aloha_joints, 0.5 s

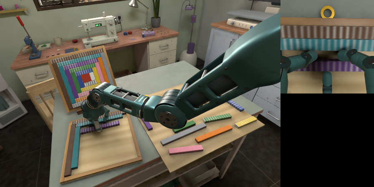R joints -21 30 63 5 -46 160, 607 188 40, 17 -8 -98, -81 -58 -9, 43, tips 0 -29 153, 26 15 152, -26 15 152. Torso joints 731. Base. Camera 73 330 583, 64 -48 -60, -64 -76 -7
[-0.366, 0.516, 1.092, 0.086, -0.809, 2.797, 0.29, 0.000, -0.029, 0.153, 0.026, 0.015, 0.152, -0.026, 0.015, 0.152, 0.731, 0.000, 0.000, 0.000]

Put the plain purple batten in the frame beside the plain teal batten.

[-0.353, 0.538, 1.048, 0.071, -0.754, 2.770, 0.29, 0.000, -0.030, 0.152, 0.026, 0.015, 0.152, -0.026, 0.014, 0.152, 0.731, 0.000, 0.000, 0.000]
